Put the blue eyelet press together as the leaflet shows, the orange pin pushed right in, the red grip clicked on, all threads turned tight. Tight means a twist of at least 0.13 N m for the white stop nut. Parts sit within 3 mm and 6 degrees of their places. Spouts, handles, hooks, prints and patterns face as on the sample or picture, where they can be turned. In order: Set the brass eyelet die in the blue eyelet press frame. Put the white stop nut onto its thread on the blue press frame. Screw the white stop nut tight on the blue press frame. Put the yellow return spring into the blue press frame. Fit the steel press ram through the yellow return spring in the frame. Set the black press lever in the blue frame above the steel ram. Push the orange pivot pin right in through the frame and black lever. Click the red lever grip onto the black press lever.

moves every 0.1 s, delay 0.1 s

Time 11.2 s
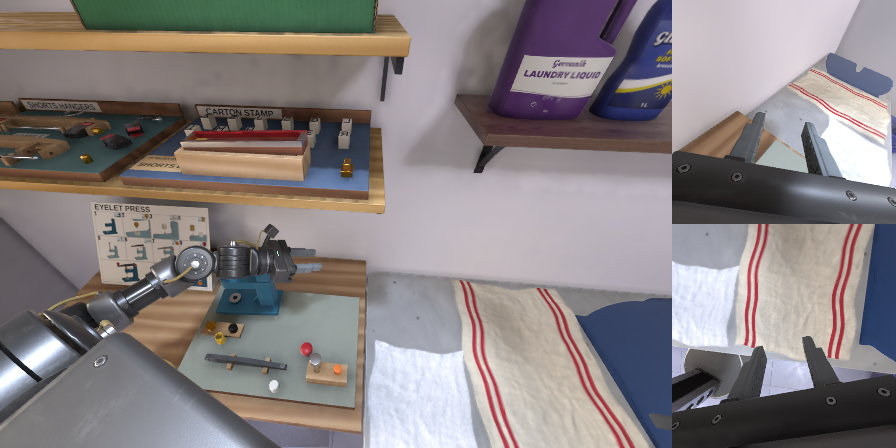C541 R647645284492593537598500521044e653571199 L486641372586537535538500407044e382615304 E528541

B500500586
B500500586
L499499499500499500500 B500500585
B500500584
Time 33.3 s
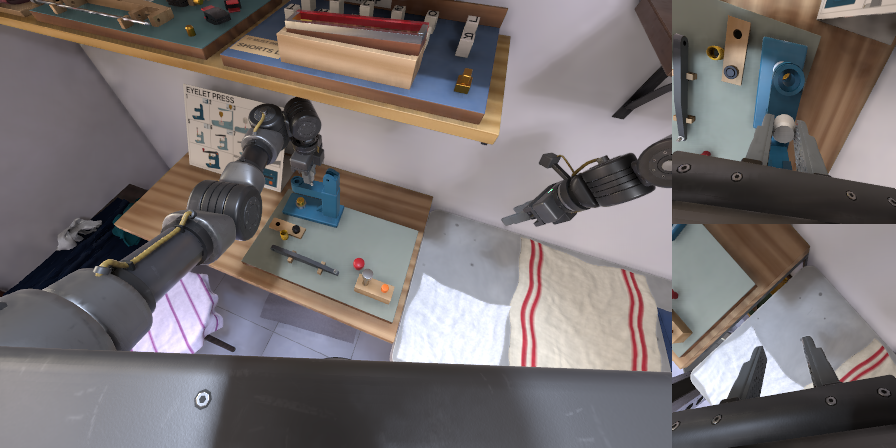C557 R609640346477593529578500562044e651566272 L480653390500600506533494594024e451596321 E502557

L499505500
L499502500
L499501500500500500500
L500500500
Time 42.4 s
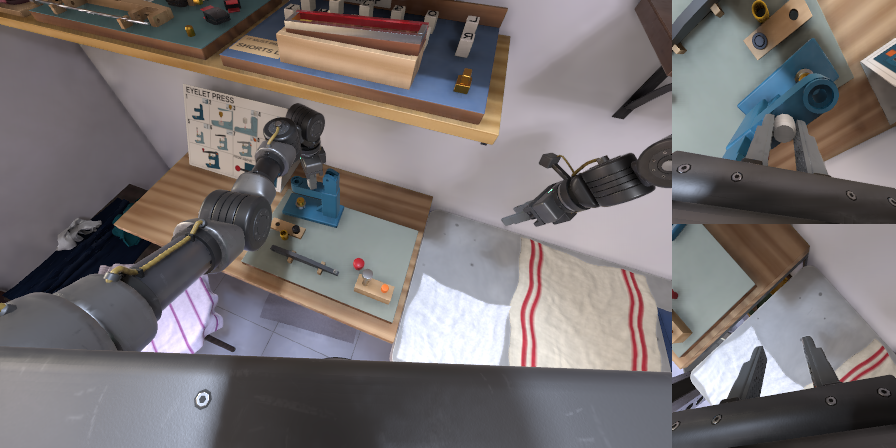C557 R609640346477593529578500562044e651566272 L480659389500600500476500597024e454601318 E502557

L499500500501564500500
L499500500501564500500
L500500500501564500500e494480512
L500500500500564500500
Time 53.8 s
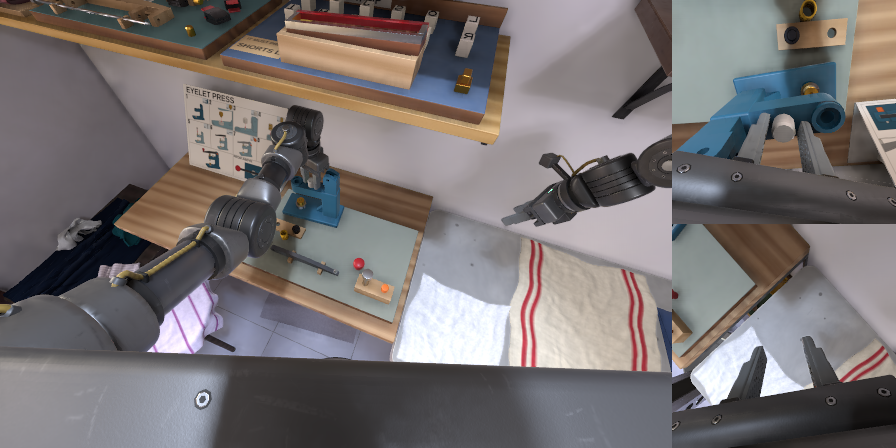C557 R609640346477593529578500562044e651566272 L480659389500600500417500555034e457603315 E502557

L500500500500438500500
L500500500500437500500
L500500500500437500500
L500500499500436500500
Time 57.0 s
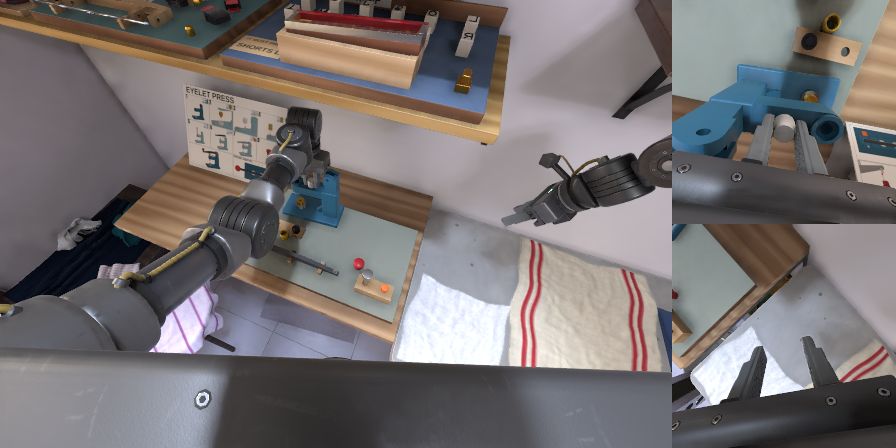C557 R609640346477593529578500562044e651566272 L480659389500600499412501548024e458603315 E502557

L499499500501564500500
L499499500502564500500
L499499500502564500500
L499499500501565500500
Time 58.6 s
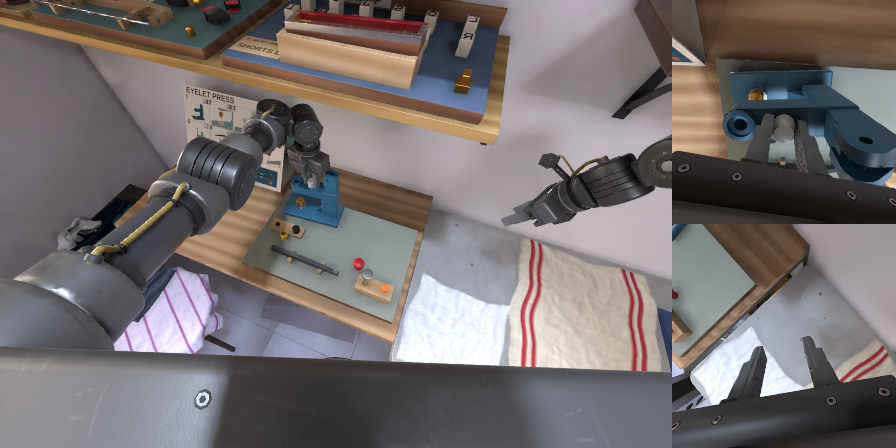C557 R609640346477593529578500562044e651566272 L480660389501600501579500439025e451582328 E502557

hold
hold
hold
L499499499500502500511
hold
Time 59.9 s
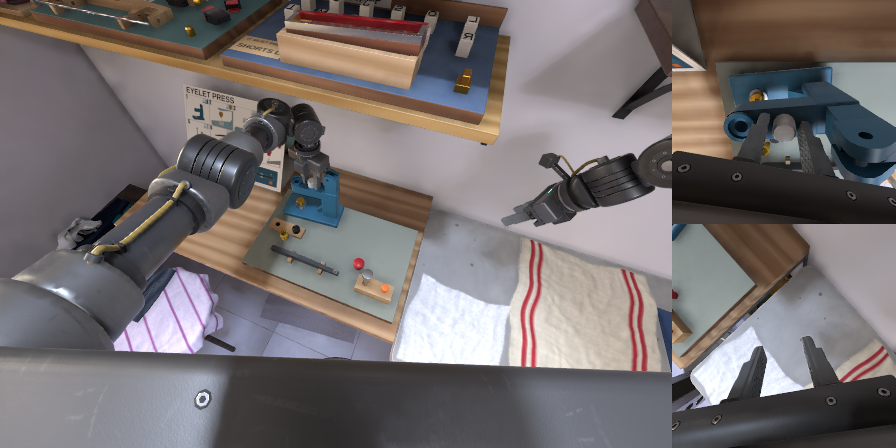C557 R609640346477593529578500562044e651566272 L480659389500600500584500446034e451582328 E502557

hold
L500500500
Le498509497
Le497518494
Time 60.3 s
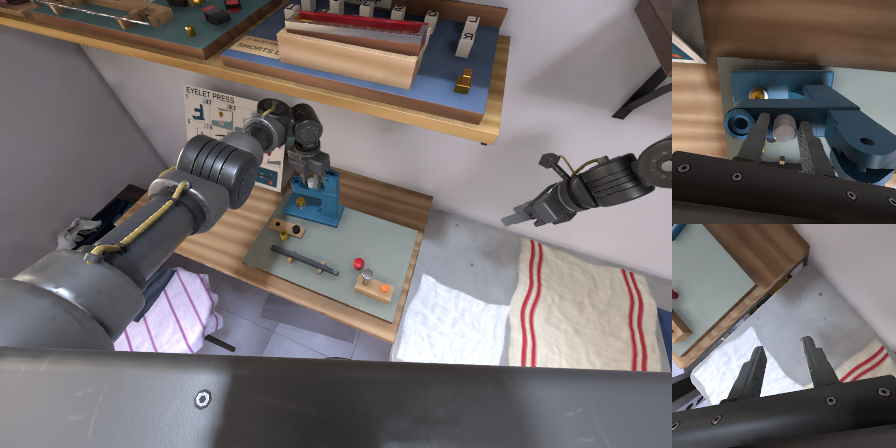C557 R609640346477593529578500562044e651566272 L480660389500600500586500449034e451582328 E502557

Le498526490
Le500527488
Le503528486
Le504525486
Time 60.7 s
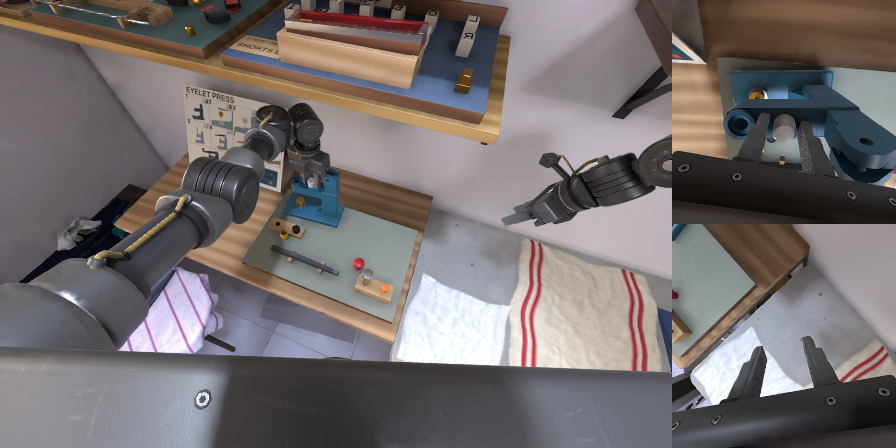C557 R609640346477593529578500562044e651566272 L481659389500600500586500449034e451590325 E502557

hold
hold
hold
L499494500
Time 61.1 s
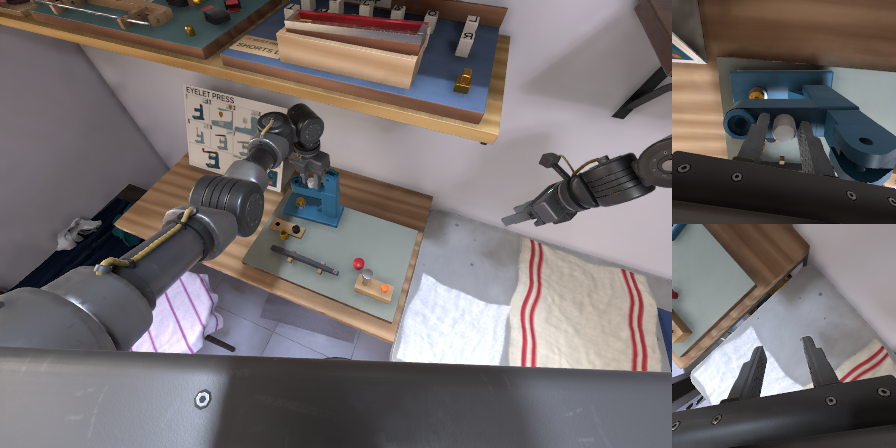C557 R609640346477593529578500562044e651566272 L480659389500600500586500449034e452596322 E502557

L498486499500500500510e498497502
L493477495503500498500e495504499
L483476491506500496500e494518491
L468492487510499494500e492537478
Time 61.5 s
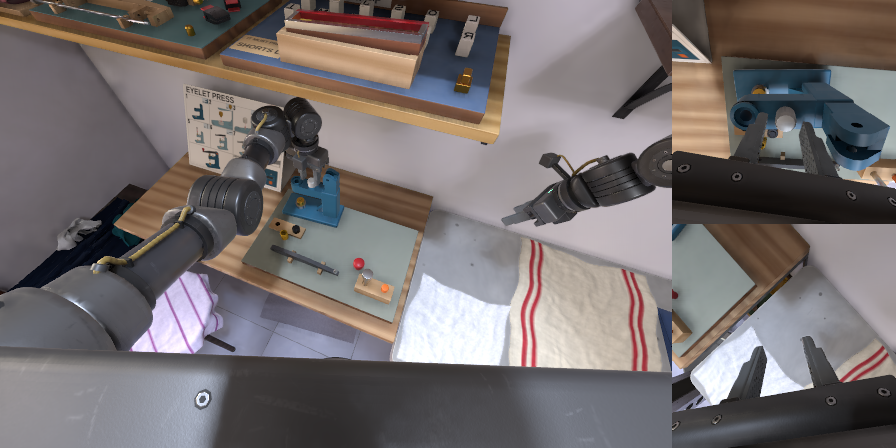C557 R609640346477593529578500562044e651566272 L479653388501600503586500449044e451596322 E502557

L456513485512499493500e488548468
L452532484513499493500
L454541486513500493500
L461546486513500492500
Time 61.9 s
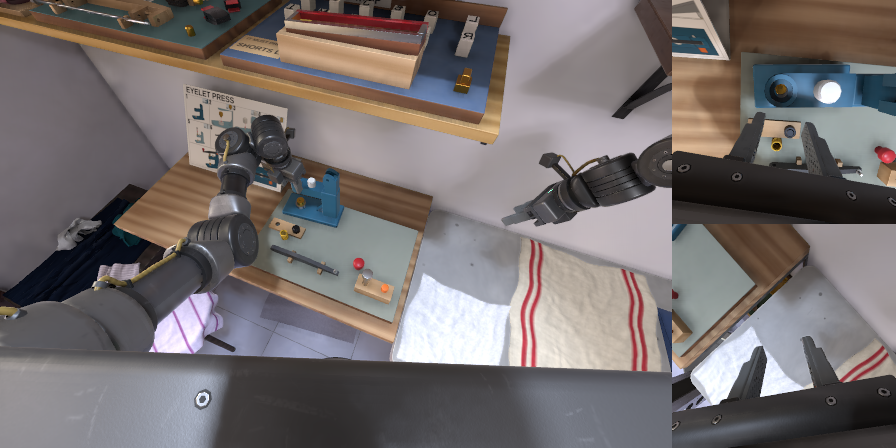C557 R609640346476593529578500562044e651566272 L464659383510598518586500450044e447612311 E502557

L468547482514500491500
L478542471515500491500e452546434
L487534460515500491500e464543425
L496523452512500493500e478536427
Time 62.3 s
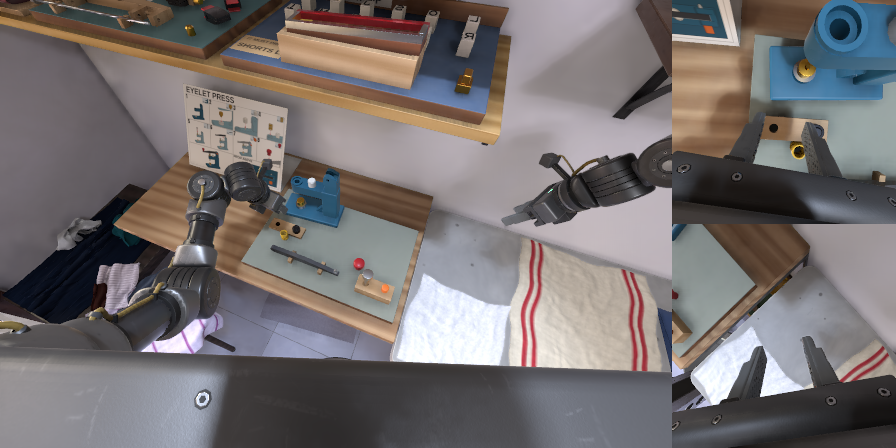C557 R609640346477593529578500562044e651566272 L453675375520591535586500450044e428629293 E502557

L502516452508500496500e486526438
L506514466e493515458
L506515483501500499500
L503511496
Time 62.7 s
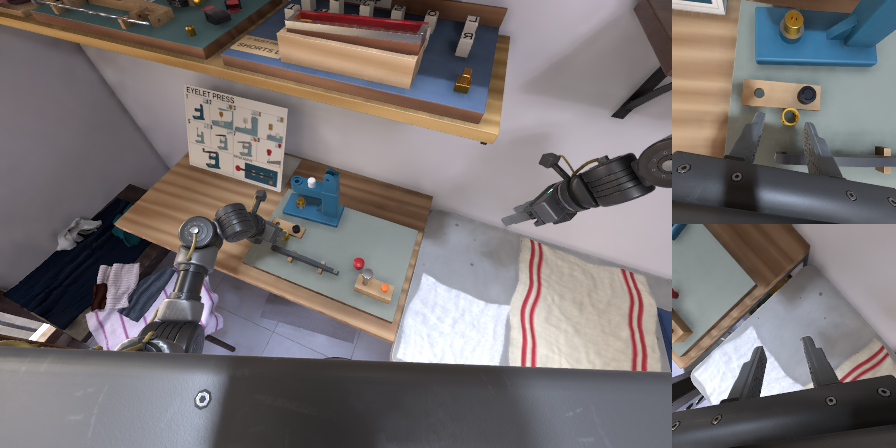C557 R609640347477593529578500562044e651566273 L454681360525587544586501450044e421640270 E502557

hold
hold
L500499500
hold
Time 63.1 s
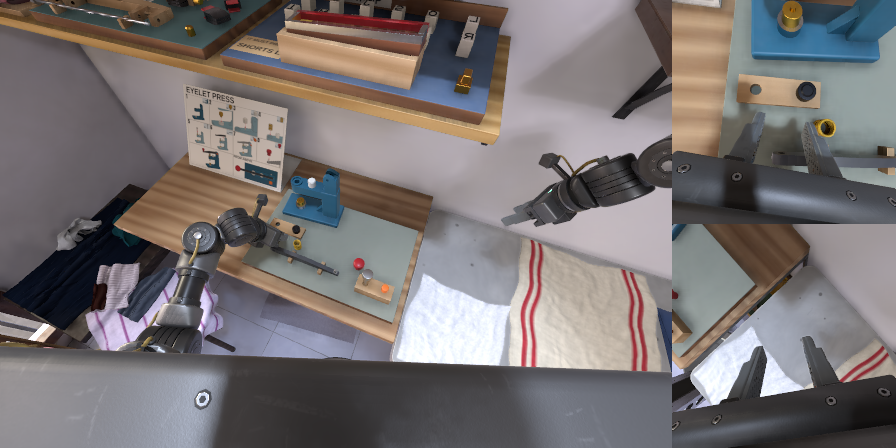C557 R609640346477593529578500562044e651566272 L454684359525587543587500450044e420640267 E502557

hold
L504498496
L510495490
L521495481
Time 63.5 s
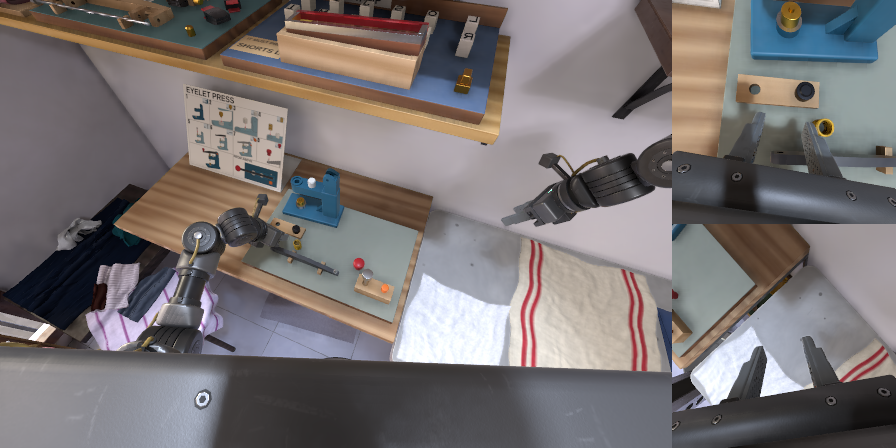C557 R609640346477593529578500562044e651566272 L455683359525587543587500450044e420640267 E502557

L529498476e513507481
L528503479
L520505487
L510504495
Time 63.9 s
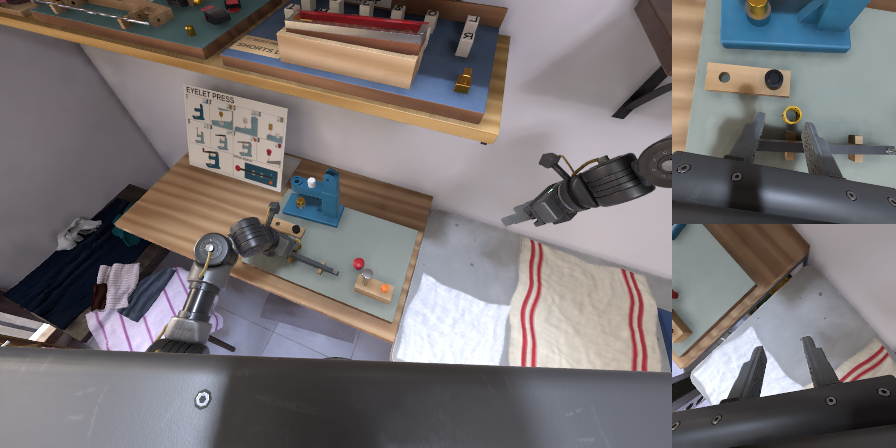C557 R609640346477593529578500562044e651566272 L464683351525587543587500450044e424642261 E502557

hold
hold
hold
hold
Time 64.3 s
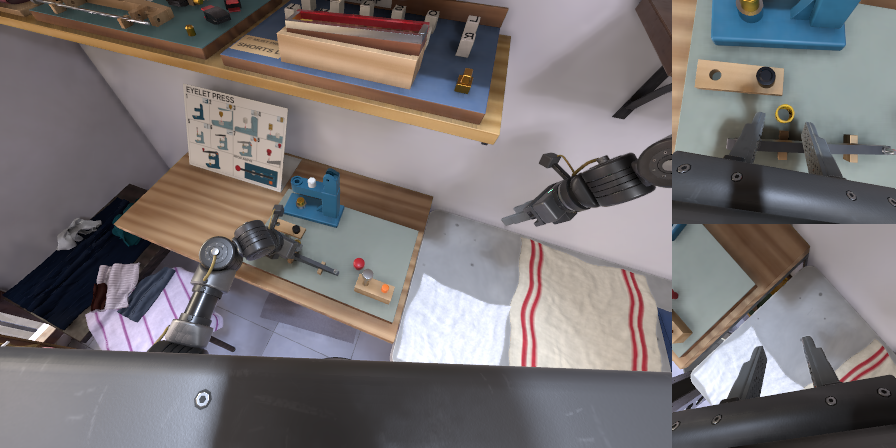C557 R609640346477593529578500562044e651566272 L466684350525587543587500450044e424642260 E502557

L502505502
L503511505
L505517508
L505518509e486495513
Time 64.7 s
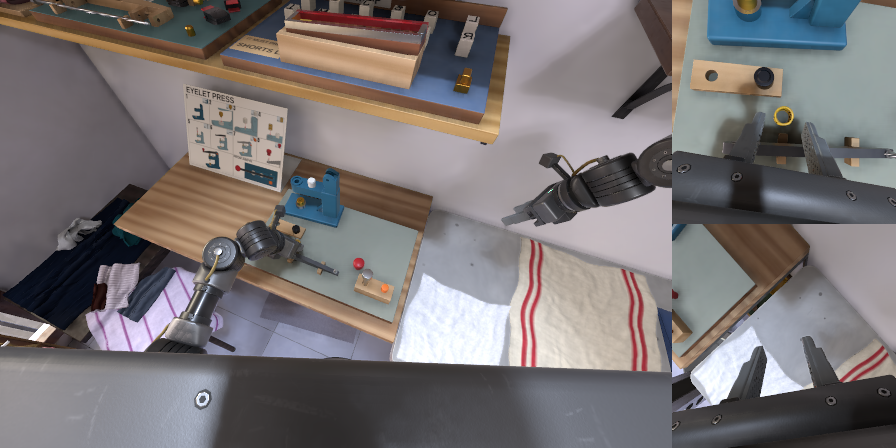C557 R609640346477593529578500562044e651566272 L467686352525587543587500450044e423642260 E502557

L505516508
L503513507
hold
hold
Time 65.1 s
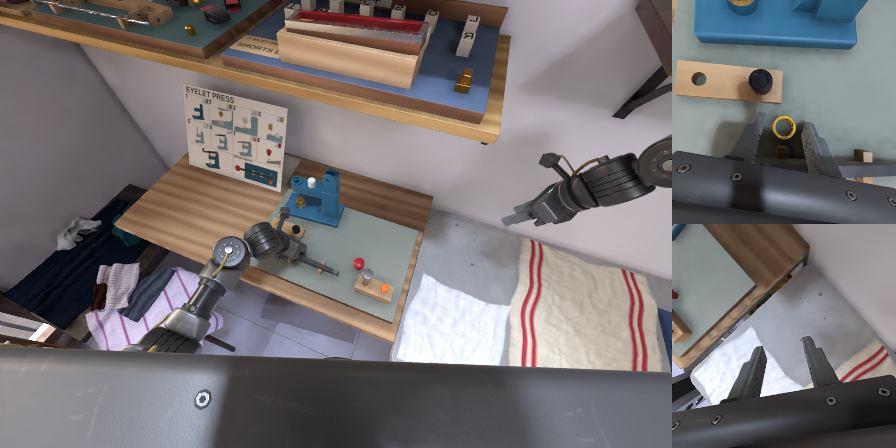C557 R609640346477593529578500562044e651566272 L469692354525587543587500450044e419641264 E502557

L500500500
L500500500500500500460
L500500500500500500460
L500500500500500500460
L500500500500500500467
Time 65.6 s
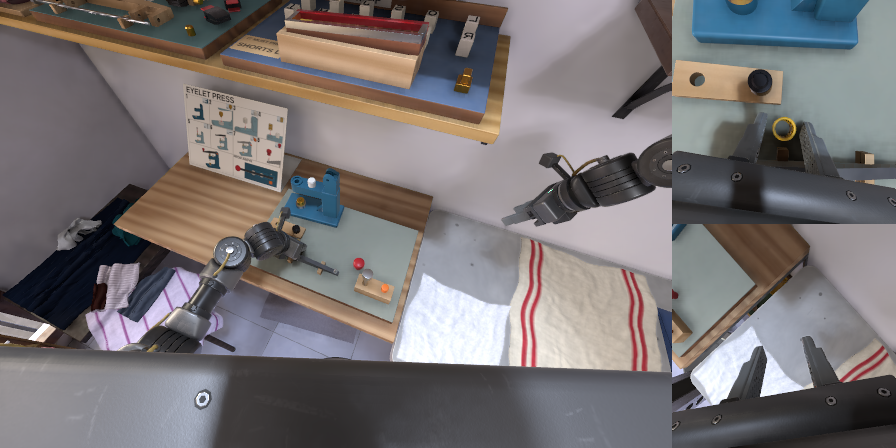C557 R609640346477593529578500562044e651566272 L469692355525587543587500450033e419640265 E502557

hold
hold
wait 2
L500494500
L500486501
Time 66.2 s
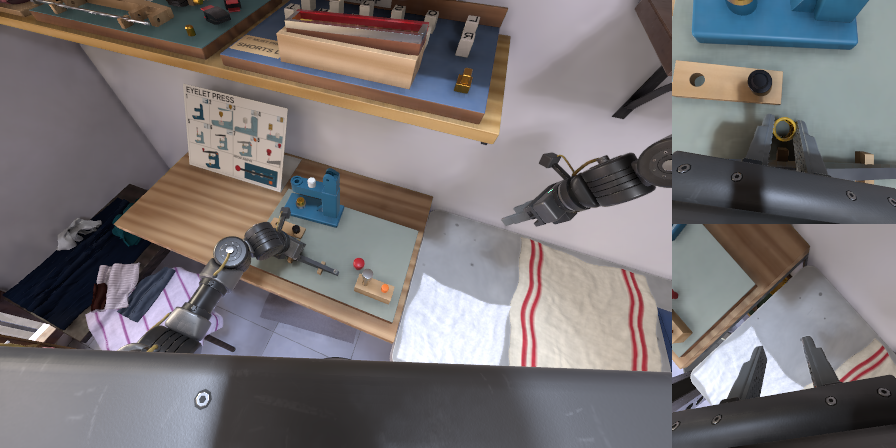C557 R609640346477593529578500562044e651566272 L469692355525587543587500450024e419640265 E502557

L500472505500498500500
L500461511500497500500e521499510
L499453520500496500500e533497519
L499451527500495500500e542493529
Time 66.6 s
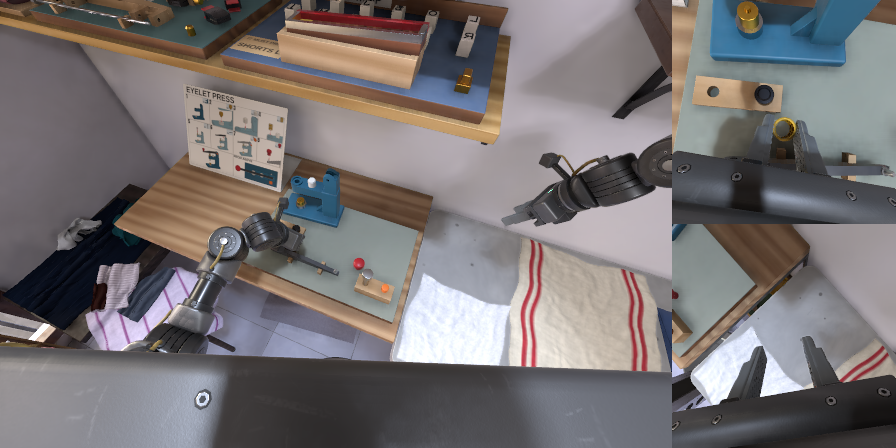C557 R609640346477593529578500562044e651566272 L469681357524586544588500452024e422641267 E502557

L499451534500495500500e545488538
L500453538499495500500e544483543
L500455541499495500500e537477545
L501457543500495501500e526474545
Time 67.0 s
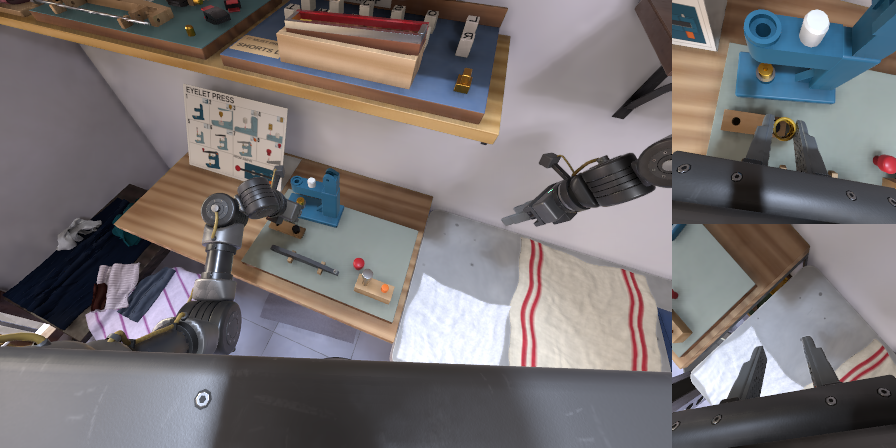C557 R609640346477593529578500562044e651566272 L469663370522586545591500458024e438637279 E502557

L500460545500494501500e511472545
L500465546500494500500
L500482543500493500500
L500501536501493500500
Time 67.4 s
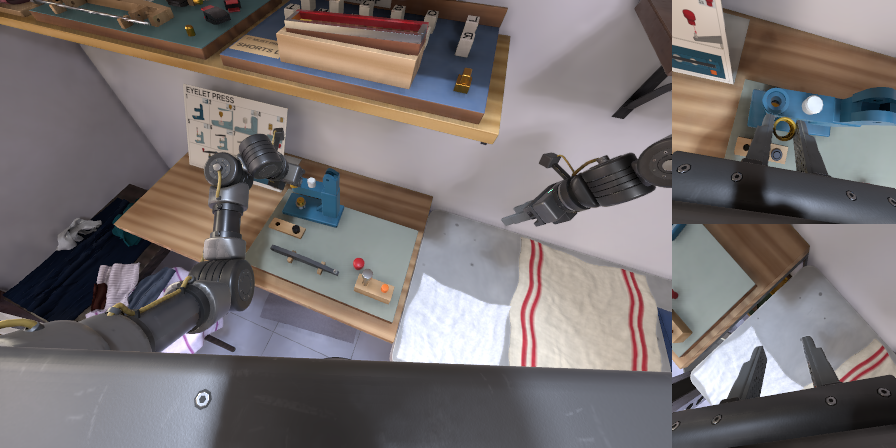C557 R609640346477593529578500562044e651566272 L469649387518587546593500464024e444626296 E502557

L498514522501495500500
L498516510
hold
L500505499
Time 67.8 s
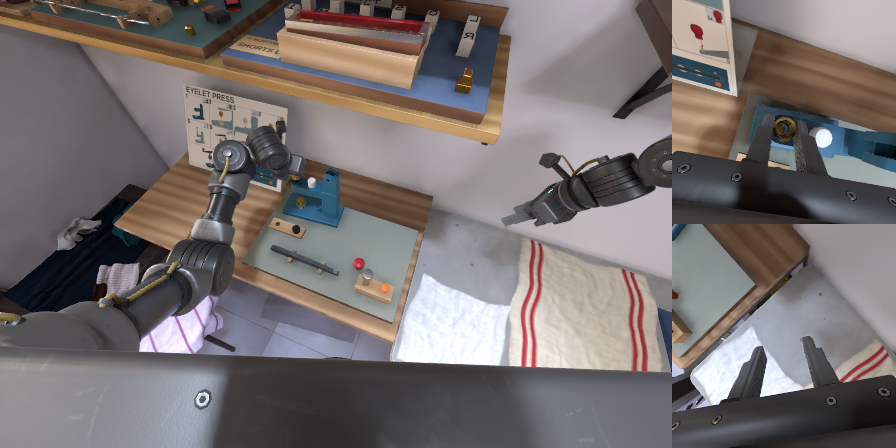C557 R609640346477593529578500562044e651566272 L469653395515587548595500470024e435621303 E502557

hold
L500501499500499500500
hold
hold
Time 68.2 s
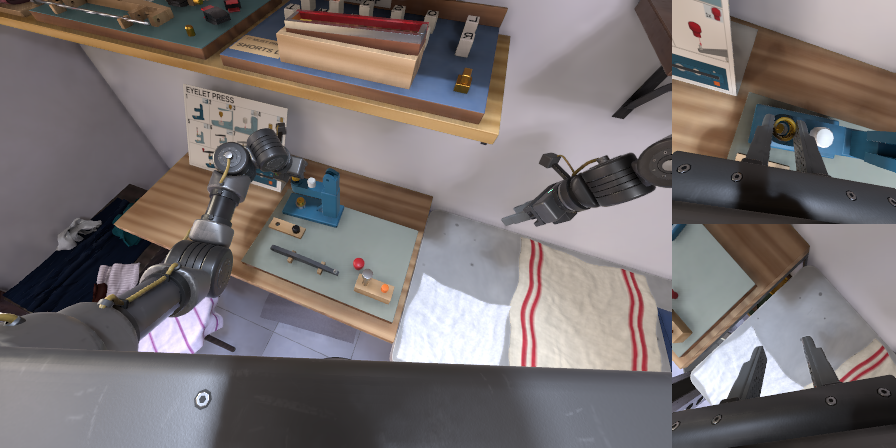C557 R609640346477593529578500562044e651566272 L469654395515587548595500470024e433621303 E502557

hold
L500501499
L501503499
L501505499
L500506500
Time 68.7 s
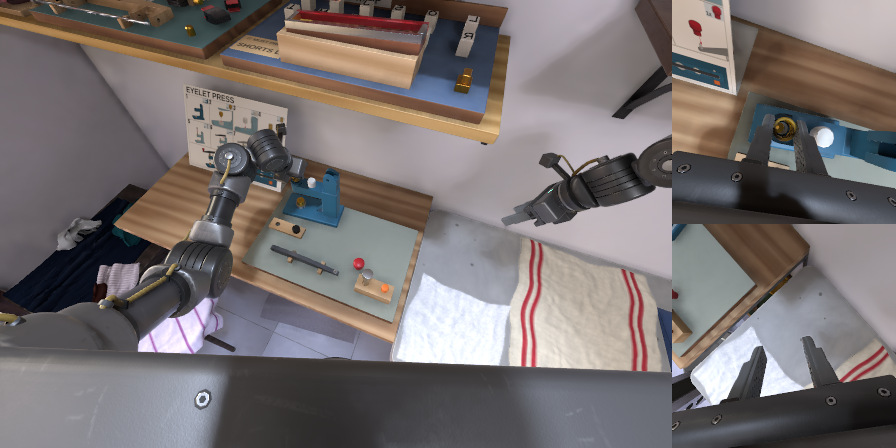C557 R609640346477593529578500562044e651566272 L469654394515587548596500471024e433622302 E502557

L500506500
L500505500
hold
hold
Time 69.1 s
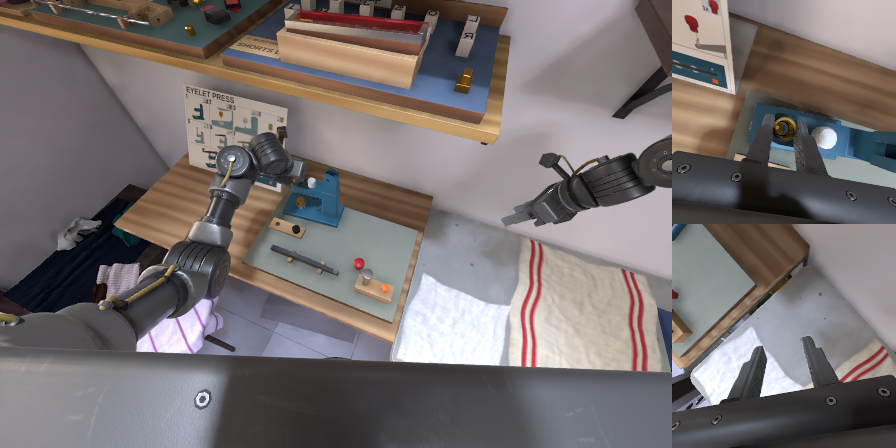C557 R609640346477593529578500562044e651566272 L469656394515587548596500471024e432622302 E502557

hold
L500500500500500500512
hold
hold
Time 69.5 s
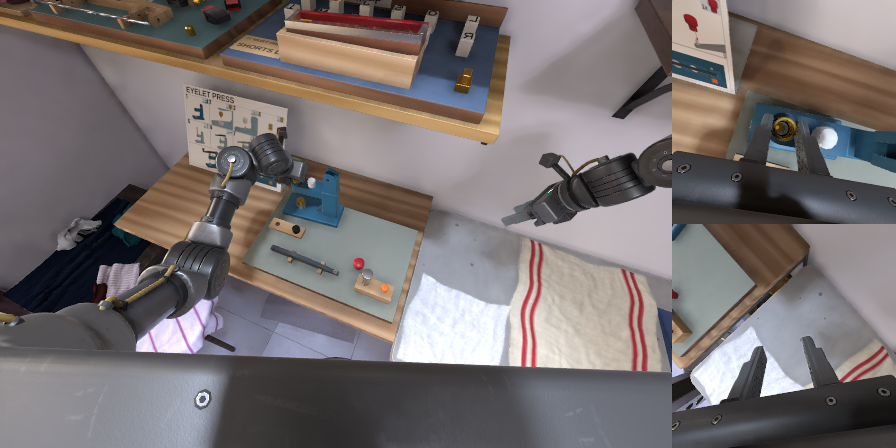C557 R609640346477593529578500562044e651566272 L469657394515587548596500471034e432622302 E502557

hold
L499497498
L499492496
L500488488500502499510
L501485479501505498500e520513484
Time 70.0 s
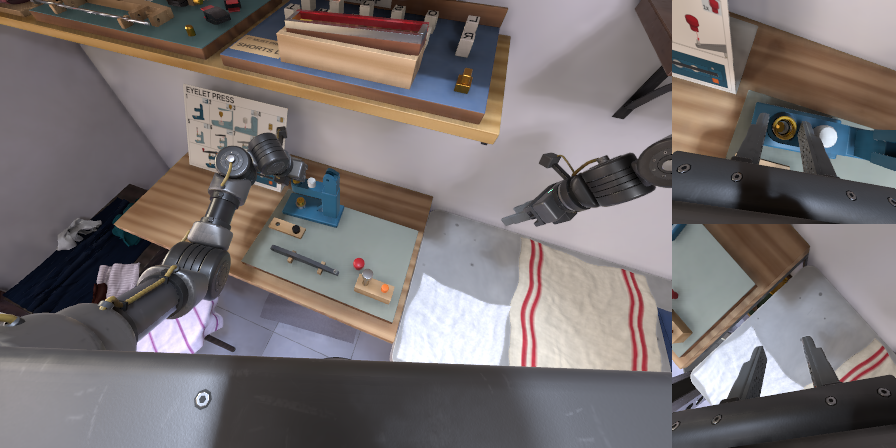C557 R609640346477593529578500562044e651566272 L469656394515587548596500471036e433622302 E502557

L505493468503509497500e522520473
L513509461504512497500e514525464
L521524457504514496500
L526531457504515495500
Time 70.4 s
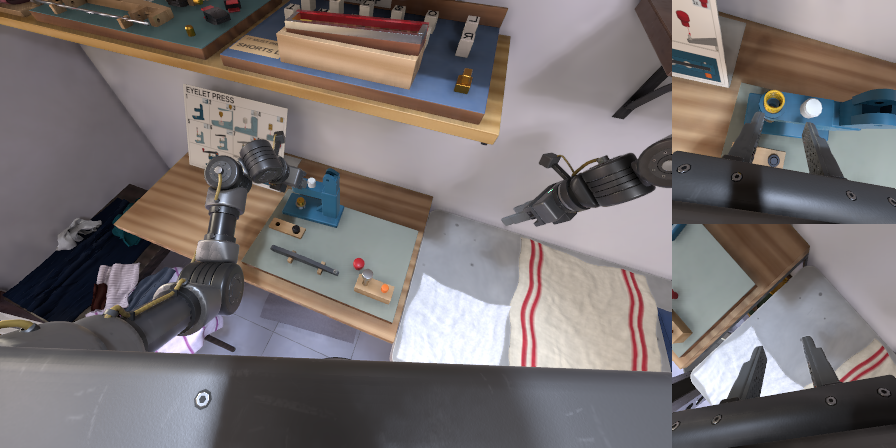C557 R609640346477593529578500562044e651566272 L471653384522584549592498461046e439629293 E502557

L528532457505516495500
L530530457505516494500e486520458
L532525455505517494500e491518459
L533520454506518494500e495515460
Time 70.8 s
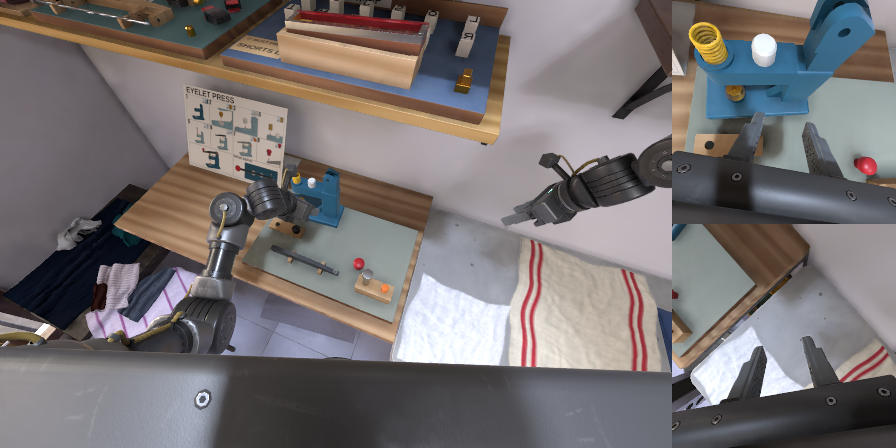C557 R609640346477593529578500562044e651566272 L481665367537580548583496444046e435637278 E502557

L533514453506518494500
L532508452506518494500
L530502451506519493500e496507471
L528496451506519493500e496505475
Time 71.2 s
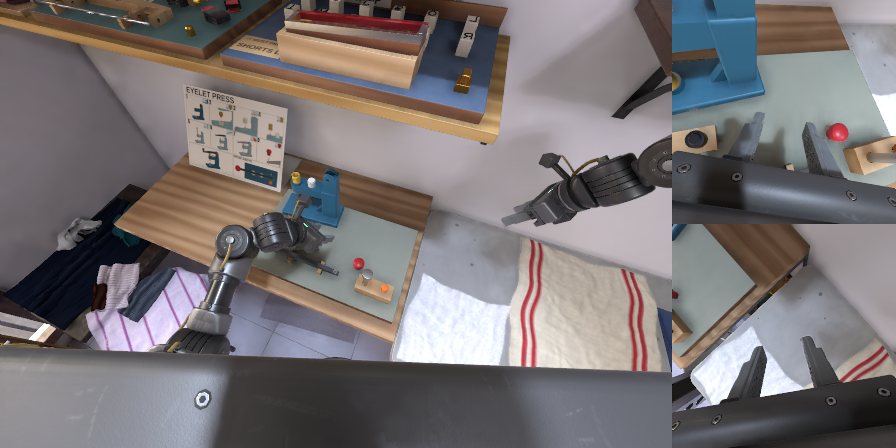C557 R609640346477593529578500562044e651566272 L493671350553573543567495426046e433642264 E502557

L526491451505519493500e496504479
L526487450505519494500e495503482
L526486452506519494500e496502485
L527488457506518494500e491501492
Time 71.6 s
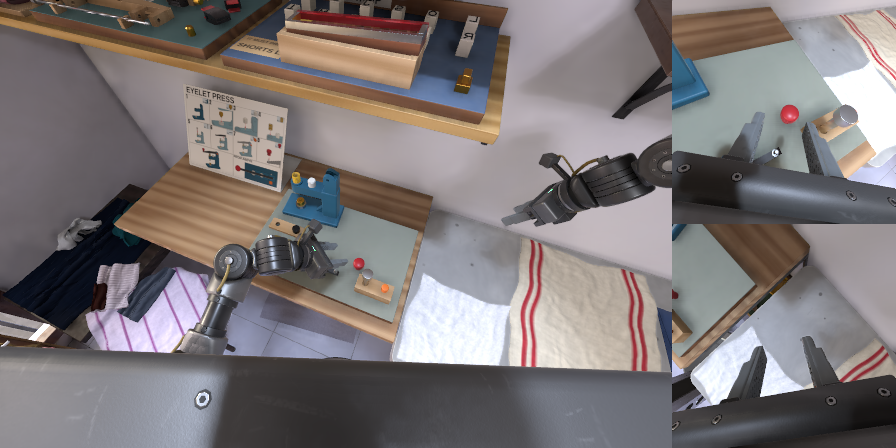C557 R609640346477593529578500562044e651566272 L504668331569565533547496412046e431644255 E502557

L525494468505515495500e489500498
L520500481503511496500e494499502
L513503493501506498500
L507502498500503499500
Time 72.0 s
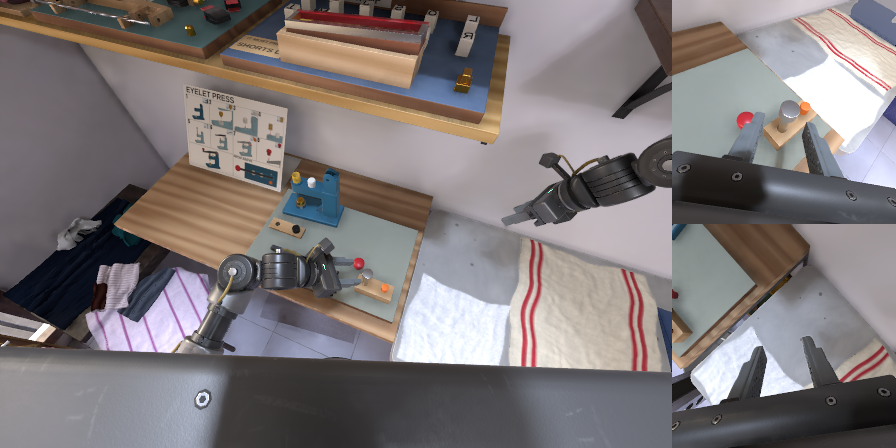C557 R609640346477593529578500562044e651566272 L513665319578558523528500404046e428644252 E502557

hold
hold
hold
hold
hold
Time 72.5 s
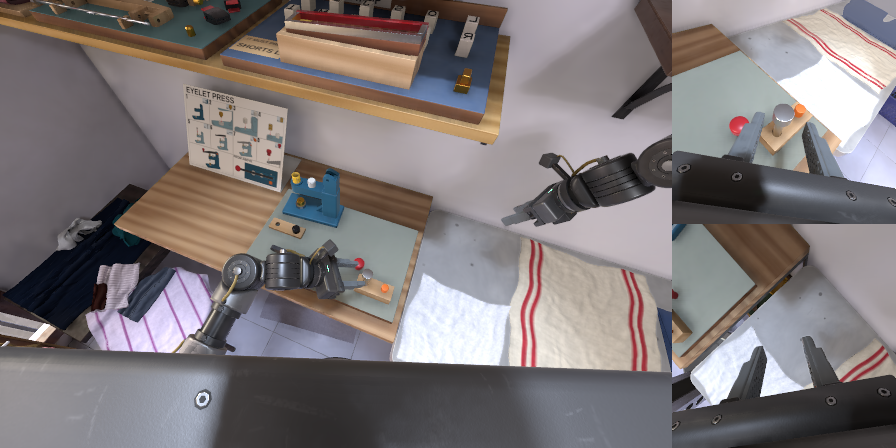C557 R609640346477593529578500562044e651566272 L515666318579558521526500403046e429644253 E502557

L504504502
L510508503
L515511504
L517512504e508500502
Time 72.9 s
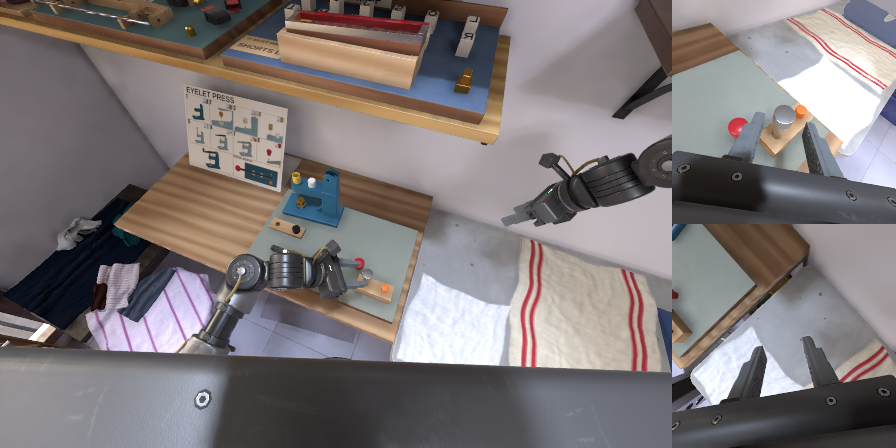C557 R609640346477593529578500562044e651566272 L517667319579558521526500403046e430644253 E502557

L515511504e504500505
L512509503e500499505
L506505502
hold
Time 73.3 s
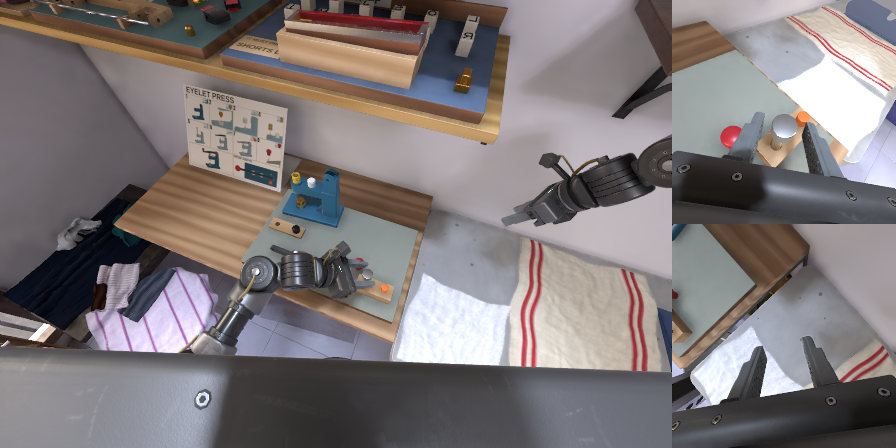C557 R609640346477593529578500562044e651566272 L522671320579558521526500403046e432644254 E502557

hold
L500499499500500500460
L500500499500500500460
L500500500500500500460
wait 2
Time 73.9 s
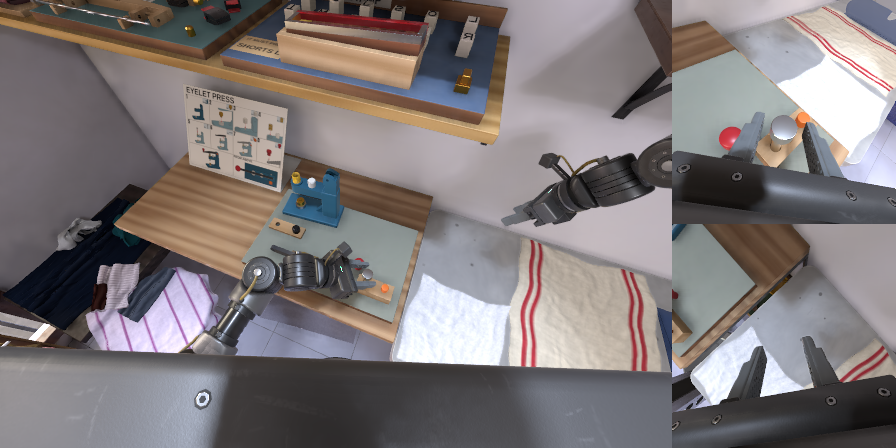C557 R609640346477593529578500562044e651566272 L523672320579558521526500403046e433644255 E502557

hold
L500500500500500500460
L500500500500500500470
hold
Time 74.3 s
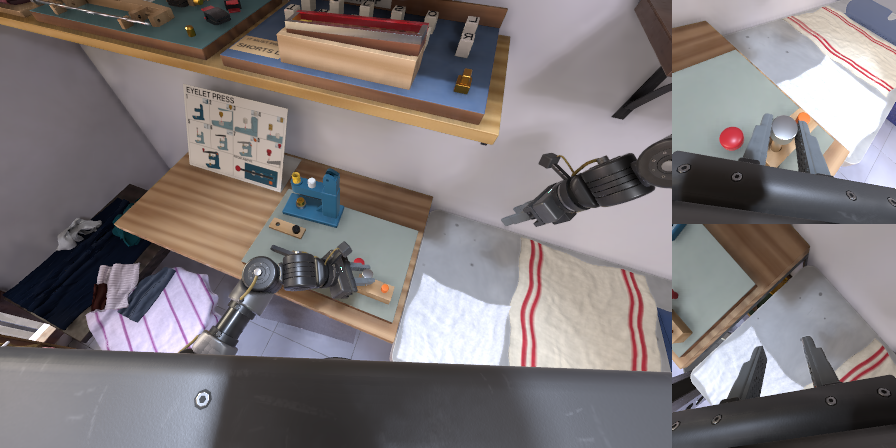C557 R609640346477593529578500562044e651566272 L523672320579558521526500403027e433644255 E502557

hold
L500494500
L500487500
L500478500
L499473501
L496467505500497499500
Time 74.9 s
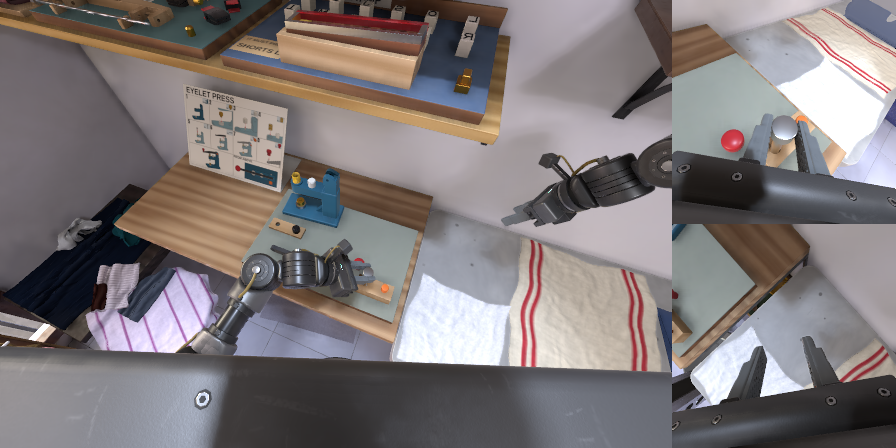C557 R609640346477593529578500562044e651566272 L523668320579558521526500403027e432644256 E502557

L492465513500492499500e501498510
L483465527500488499500e500497514
L475469539500486500500
L467474547500486500500
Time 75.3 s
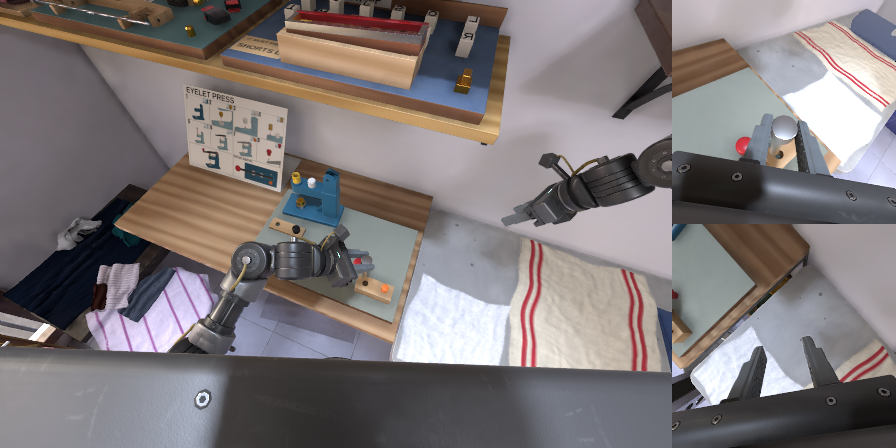C557 R609640346477593529578500562044e651566272 L520656325577557527534500406027e432643261 E502557

L464479550500486500500
L461482551500486500500e486491525
L461482550501487500500e488491524
L461480548501487500500
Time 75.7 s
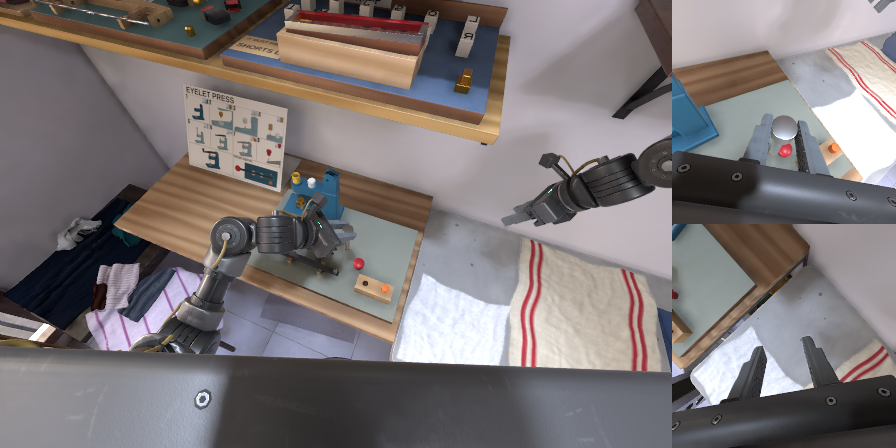C557 R609640346477593529578500562044e651566272 L507647343571558541550499413027e427640271 E502557

L462479547501488500500
L462477547500488500500
L463476547500489500500
L464473547500489500500e490481532
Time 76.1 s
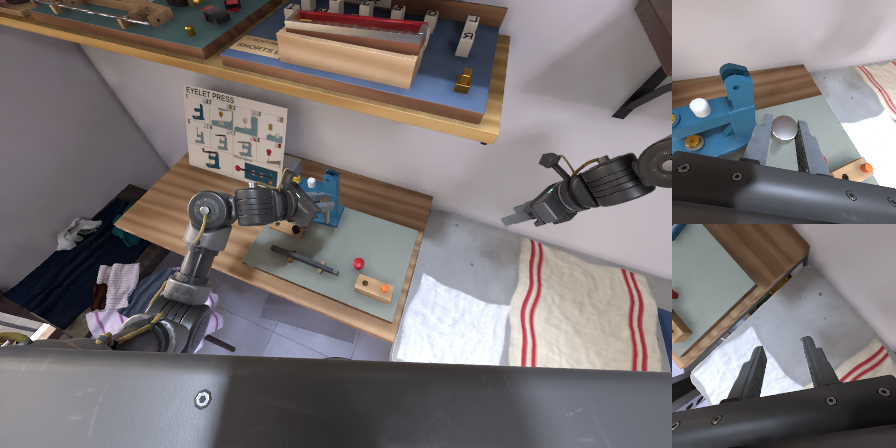C557 R609640346477593529578500562044e651566272 L492639361563557552563500423027e421635281 E502557

L465471547500489500500e493479532
L467470547500488500500
L469472547500488500500
L471480546500487500500
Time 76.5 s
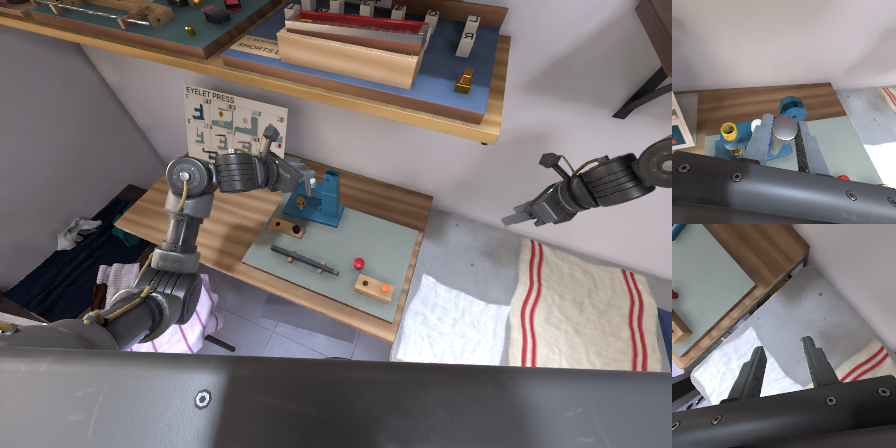C557 R609640346477593529578500562044e651566272 L480629379555558560574500432027e418627293 E502557

L474489542500487500500
L483501528500490500500
L491508513501494501500e504505496
L498508502
